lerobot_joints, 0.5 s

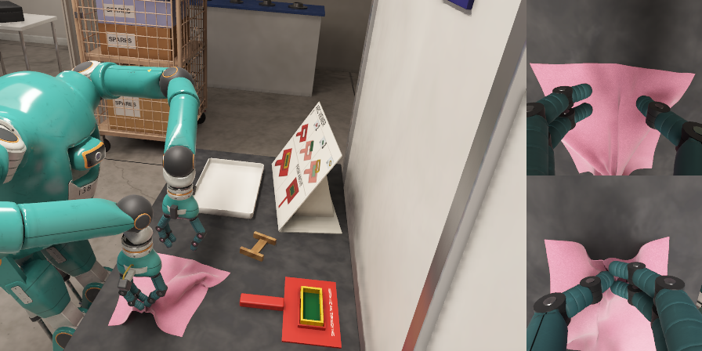R joints 83 93 -72 121 -89 73 48, 409 -338 58, 0 1 -100, -100 0 0, 0, tips 0 -9 144, 12 3 145, -12 3 145. L joints 125 12 -97 70 -69 72 69, 446 -153 78, 0 0 -100, 98 -19 0, 46, tips 0 32 146, 12 -31 146, -12 -31 147. Torso joints 429. Base. Camera 688 -982 773, -5 87 -50, 99 10 6
{"right_j1.pos": 82.8, "right_j2.pos": 93.5, "right_j3.pos": -72.4, "right_j4.pos": 120.9, "right_j5.pos": -88.6, "right_j6.pos": 73.4, "right_j7.pos": 48.2, "right_grip.pos": 0, "right_thumb_x.pos": 0.0, "right_thumb_y.pos": -9.1, "right_thumb_z.pos": 143.6, "right_index_x.pos": 11.5, "right_index_y.pos": 2.6, "right_index_z.pos": 144.6, "right_middle_x.pos": -11.5, "right_middle_y.pos": 2.9, "right_middle_z.pos": 145.3, "left_j1.pos": 125.2, "left_j2.pos": 11.6, "left_j3.pos": -97.2, "left_j4.pos": 70.3, "left_j5.pos": -69.3, "left_j6.pos": 71.6, "left_j7.pos": 68.9, "left_grip.pos": 36, "left_thumb_x.pos": 0.0, "left_thumb_y.pos": 32.0, "left_thumb_z.pos": 145.7, "left_index_x.pos": 11.5, "left_index_y.pos": -30.9, "left_index_z.pos": 146.3, "left_middle_x.pos": -11.5, "left_middle_y.pos": -30.8, "left_middle_z.pos": 146.5, "t1.pos": 428.9, "forward.pos": 0.0, "left.pos": 0.0, "turn_left.pos": 0.0}

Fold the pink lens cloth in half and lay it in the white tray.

{"right_j1.pos": 82.8, "right_j2.pos": 93.5, "right_j3.pos": -72.4, "right_j4.pos": 120.9, "right_j5.pos": -88.6, "right_j6.pos": 73.4, "right_j7.pos": 48.2, "right_grip.pos": 0, "right_thumb_x.pos": 0.0, "right_thumb_y.pos": 10.5, "right_thumb_z.pos": 132.8, "right_index_x.pos": 11.5, "right_index_y.pos": -10.9, "right_index_z.pos": 137.5, "right_middle_x.pos": -11.5, "right_middle_y.pos": -13.0, "right_middle_z.pos": 136.9, "left_j1.pos": 121.8, "left_j2.pos": 10.7, "left_j3.pos": -99.0, "left_j4.pos": 70.2, "left_j5.pos": -71.1, "left_j6.pos": 68.9, "left_j7.pos": 69.1, "left_grip.pos": 36, "left_thumb_x.pos": 0.0, "left_thumb_y.pos": 31.6, "left_thumb_z.pos": 145.6, "left_index_x.pos": 11.5, "left_index_y.pos": -30.4, "left_index_z.pos": 146.2, "left_middle_x.pos": -11.5, "left_middle_y.pos": -30.9, "left_middle_z.pos": 146.4, "t1.pos": 428.9, "forward.pos": 0.1, "left.pos": 0.0, "turn_left.pos": 0.0}
